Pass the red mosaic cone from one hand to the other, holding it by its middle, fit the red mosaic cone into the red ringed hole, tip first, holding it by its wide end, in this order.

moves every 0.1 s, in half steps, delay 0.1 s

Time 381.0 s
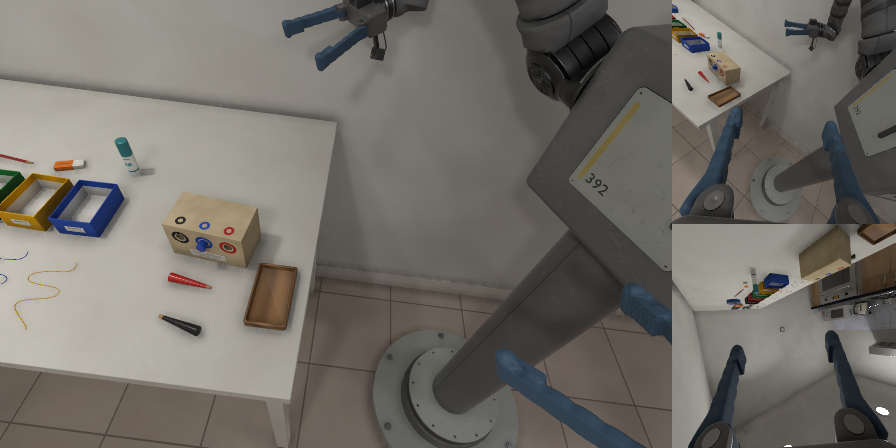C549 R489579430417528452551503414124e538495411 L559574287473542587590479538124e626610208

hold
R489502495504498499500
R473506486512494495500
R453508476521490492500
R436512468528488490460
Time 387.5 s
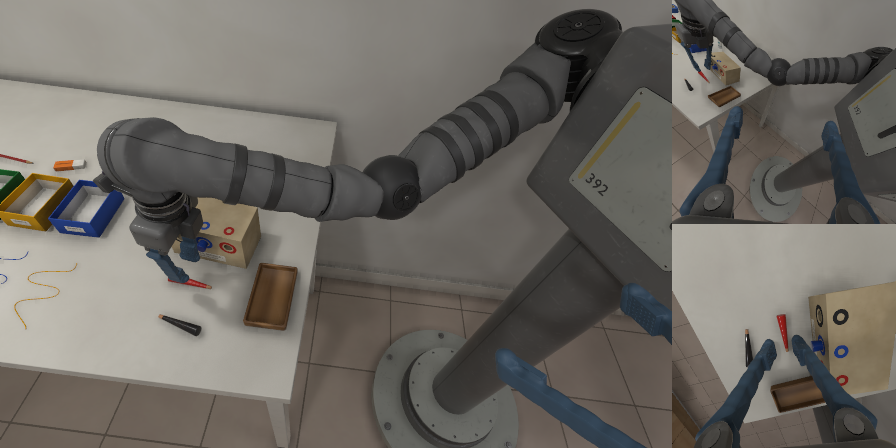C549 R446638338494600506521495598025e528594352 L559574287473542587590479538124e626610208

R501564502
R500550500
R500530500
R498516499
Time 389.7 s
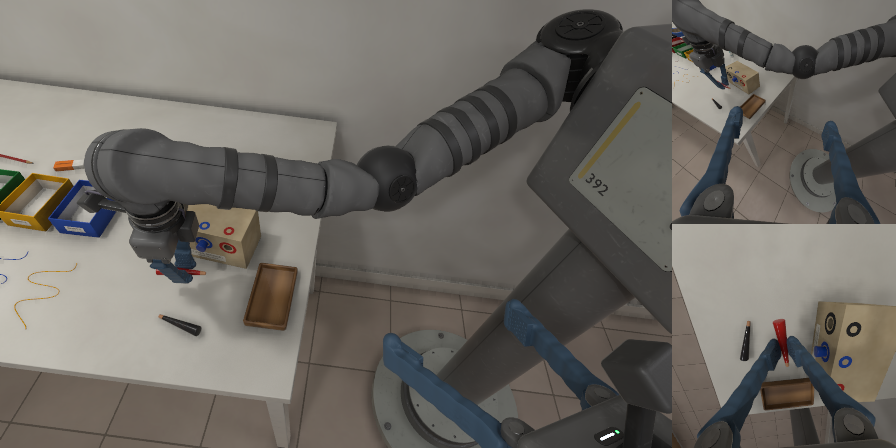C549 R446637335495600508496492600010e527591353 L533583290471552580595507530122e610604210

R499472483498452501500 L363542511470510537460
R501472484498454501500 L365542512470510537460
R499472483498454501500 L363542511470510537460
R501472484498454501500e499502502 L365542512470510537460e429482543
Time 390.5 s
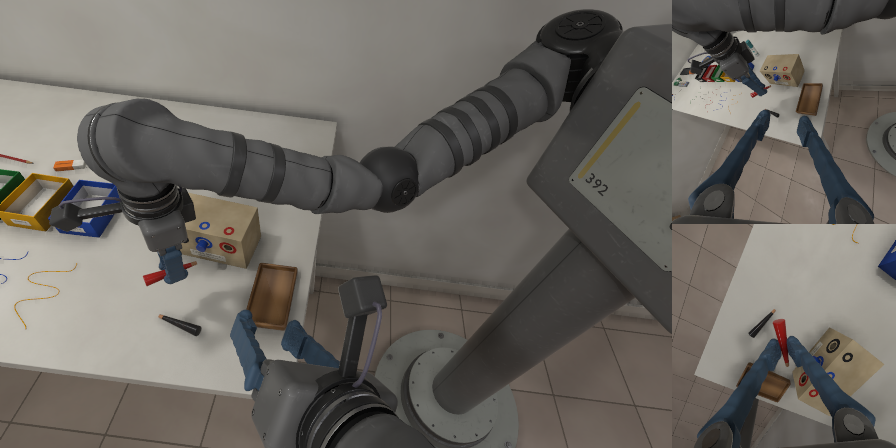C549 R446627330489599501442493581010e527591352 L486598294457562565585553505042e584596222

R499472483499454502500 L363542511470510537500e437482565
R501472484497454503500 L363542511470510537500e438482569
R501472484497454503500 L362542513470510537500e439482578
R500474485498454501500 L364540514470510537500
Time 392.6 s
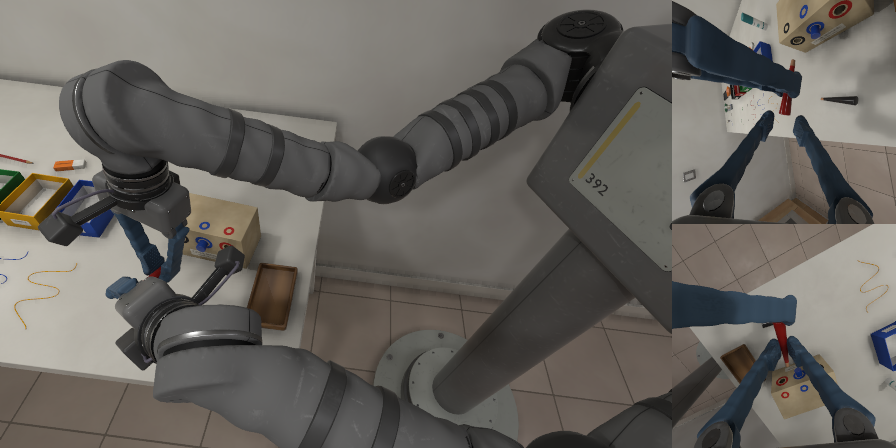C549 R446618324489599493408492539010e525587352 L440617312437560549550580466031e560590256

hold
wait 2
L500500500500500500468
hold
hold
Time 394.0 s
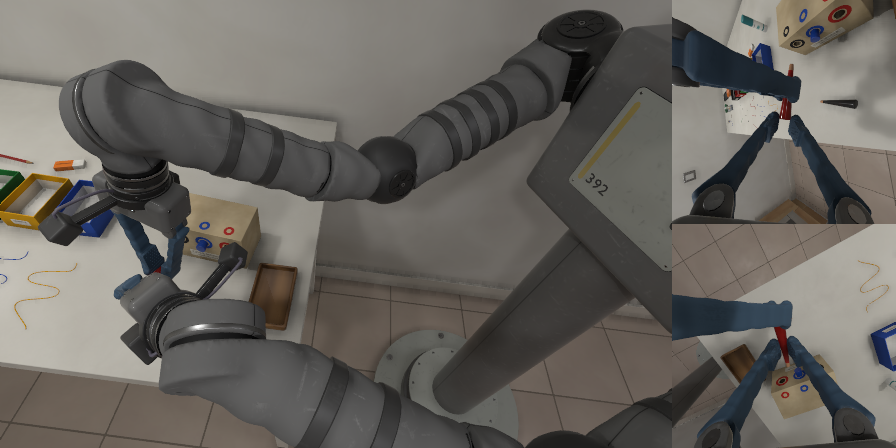C549 R446618324489599493408493539010e525587352 L440617313437560549550580466016e560591256

hold
hold
hold
hold
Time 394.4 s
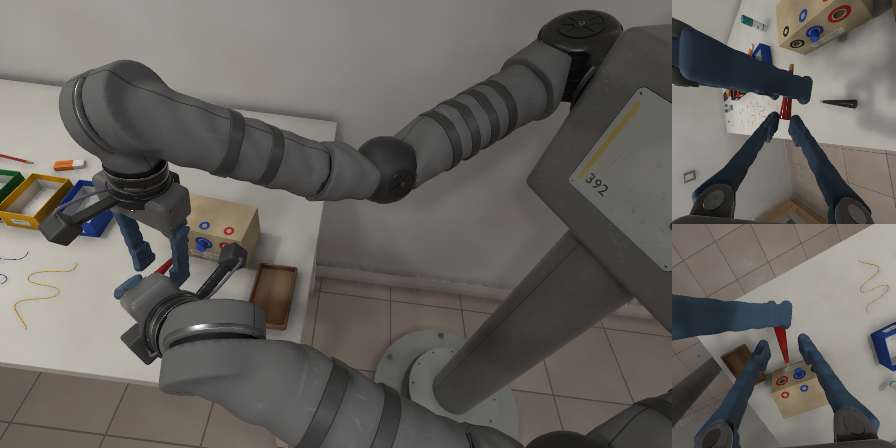C549 R446618324489599493408493539044e525587352 L440617313437560549550580466016e560591256

hold
R501490502
R502468507
R497448524501500504500 L505506504501498496500
R490436553500500508500 L514518510501496490500
R482438580500502513500 L525532520500492479500e498504512
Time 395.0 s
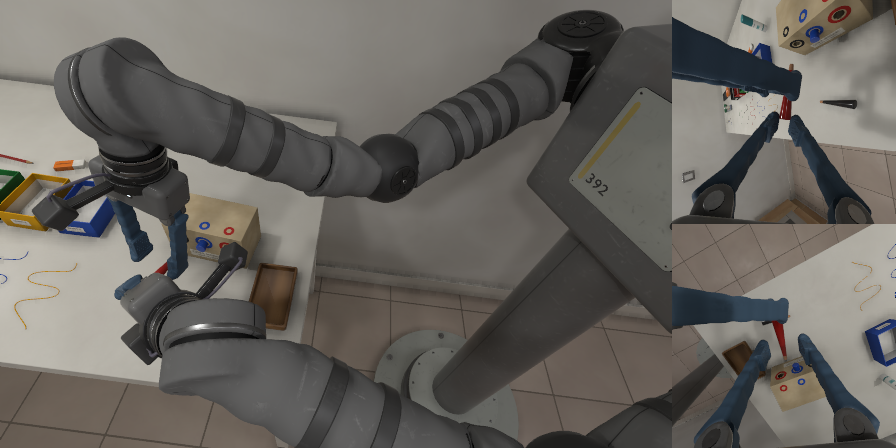C549 R445612326487599493408491539044e525585351 L440617313437560549551580467016e560591256

R475440599500502515500 L534544527500488471500
R473446603499502516500 L540552533500484465500
R472450602499500516500 L544560534501482461500
R475458591500500515500 L546560535499482460500
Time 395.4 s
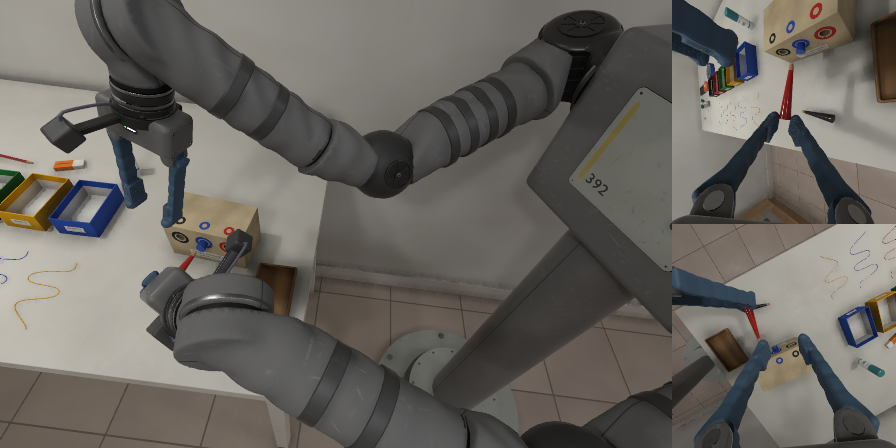C549 R442603340480598492410485540044e524585353 L445624317443569546563572471016e560592258

R480466573501500511500 L545558532499484460500
R486476552500502508500 L541550531500486466500
R492484533 L534540527500488471500
R494492519 L524530518500492479500
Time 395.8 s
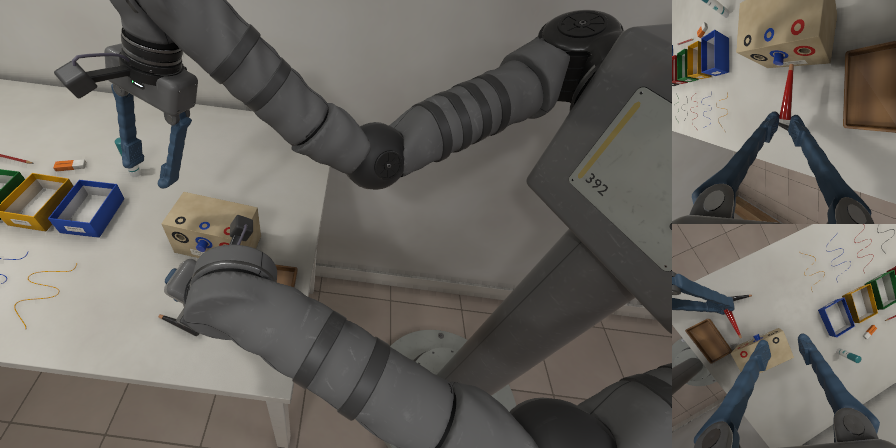C549 R438596355472596491411478540044e522585358 L454635324457581540582554479016e558591263

L515518513500496487500
R499498502502500501500 L509510505500498494500
hold
hold
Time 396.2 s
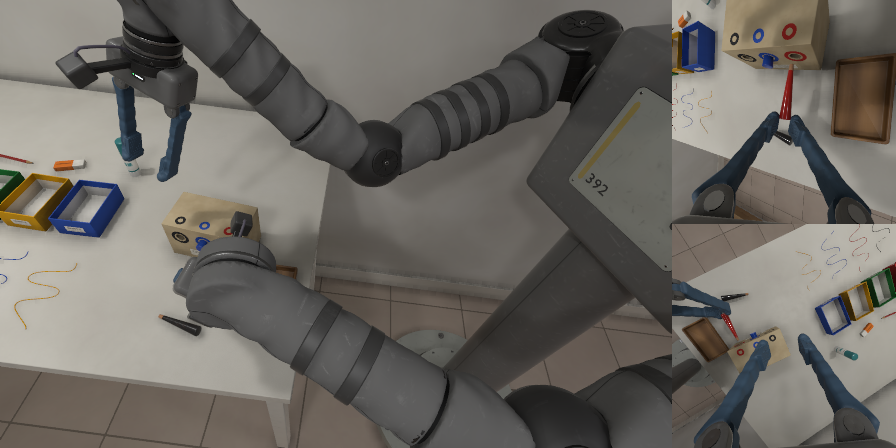C549 R437595356471595491412477541044e521585359 L456638326463584539586547482016e557590266

hold
L501502511498502499500
L504502522496506501500
L507502540
L510500549
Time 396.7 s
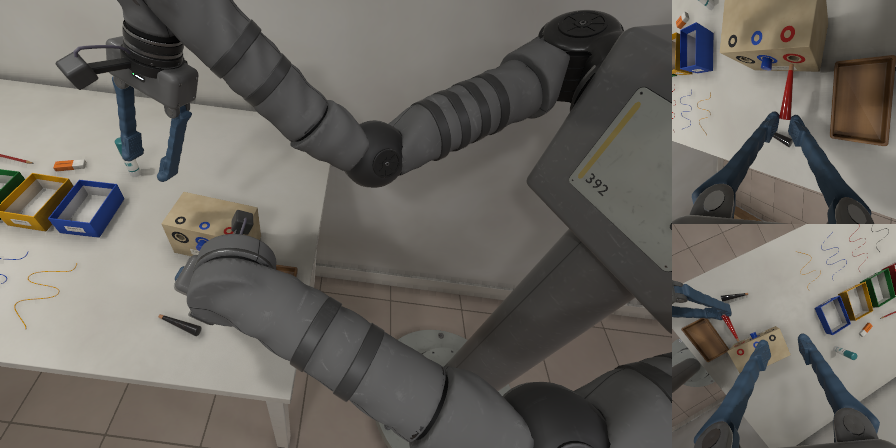C549 R438595356471595492412477540044e521585359 L457638327463584539586547480016e557589267

L511500555
L511500560
L512500558
L511500553
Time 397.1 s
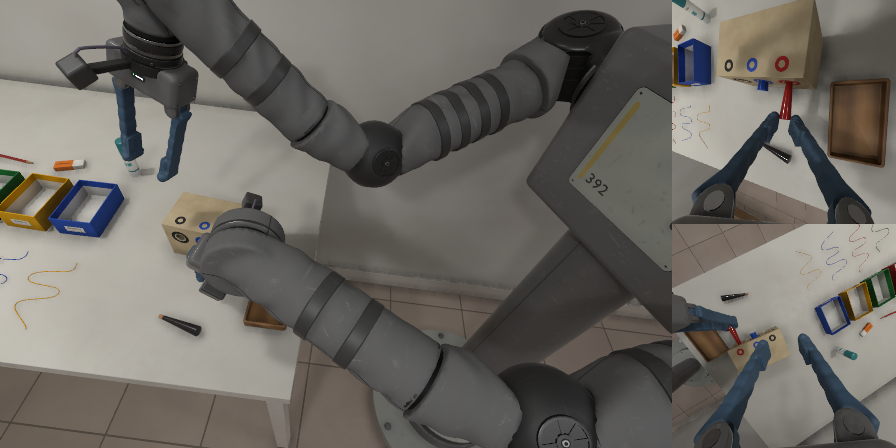C549 R438595356471595492412477540044e521585359 L458638335463585538586547478016e556589272

L510500543
L506500529
L504500516
hold
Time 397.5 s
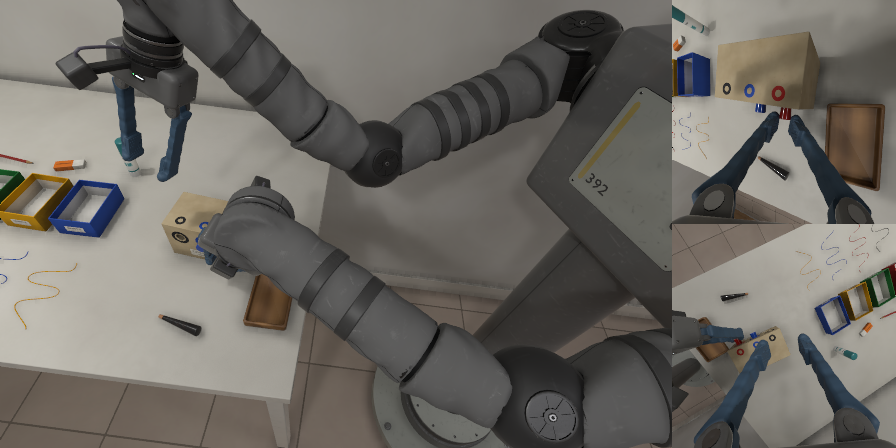C549 R438595356471595492412477540044e521585359 L460638344463585538586547478016e555589276

hold
hold
L501500502501500498514
hold
hold
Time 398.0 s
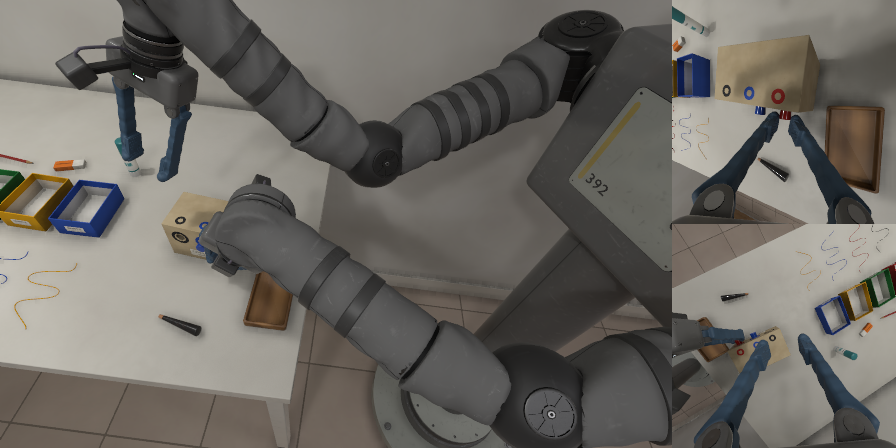C549 R438595356471595492412477540044e521585359 L460638344464585538586546479016e555589276

hold
hold
hold
L499498496
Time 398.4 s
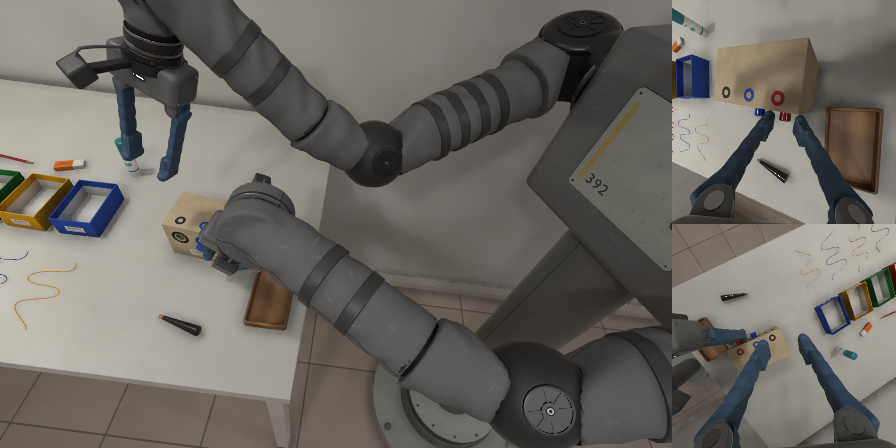C549 R438595356471595492412477541044e521585359 L460638345464585538586546479030e555589276

L495490482
L492478464498500501500
L488456448492498500500
L489434445484494499500
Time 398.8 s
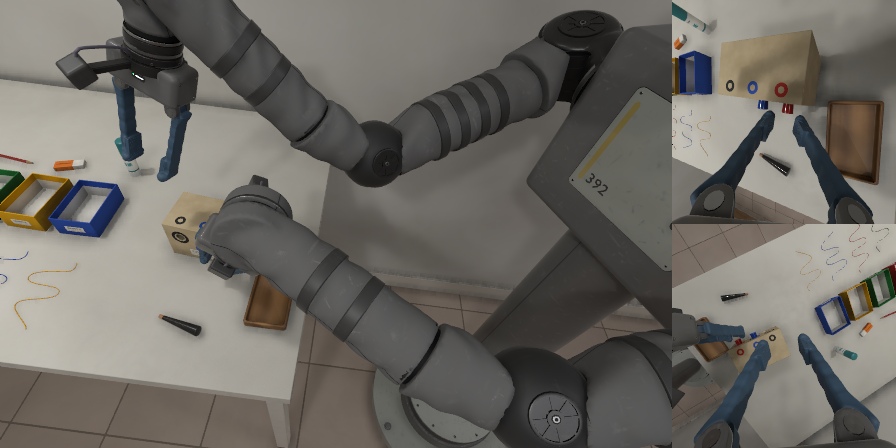C549 R438595356471595492412477540044e521585359 L459636341464585538586546478030e555588275

L490420449475490499500
L492420458473488498500
L495430469475490499500
L496446478480492498500
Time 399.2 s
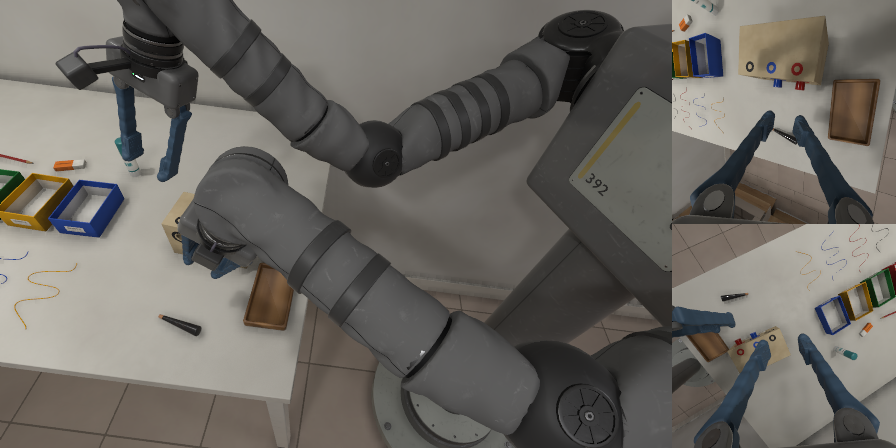C549 R438595356471595492412477540044e521585359 L458623333462589524587543477030e553577272

L498464485486494498500
L497478491492496500500
hold
hold
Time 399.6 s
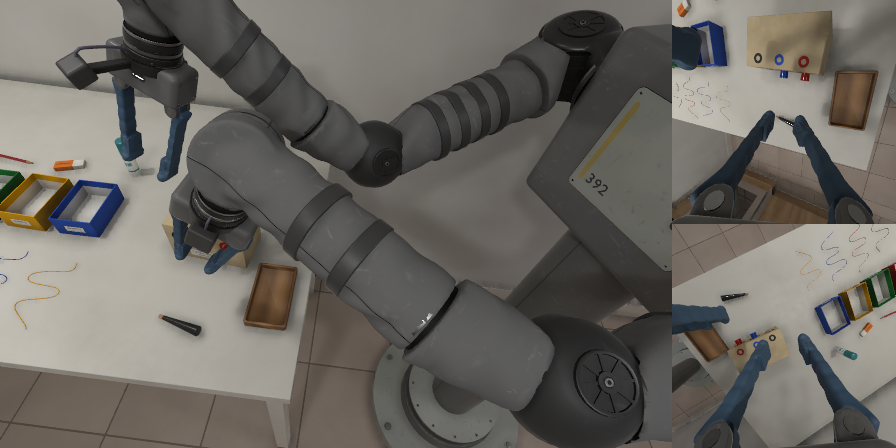C549 R438595356471595492412477540044e521585359 L457617330462591516588541477030e551569274

hold
hold
hold
hold
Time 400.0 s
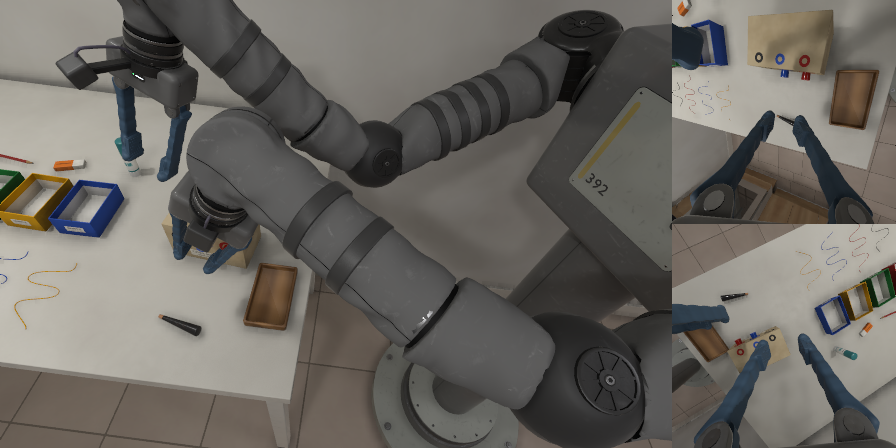C549 R438595356471595492412477540044e521585359 L457617330462591515588541477030e551569274

hold
hold
hold
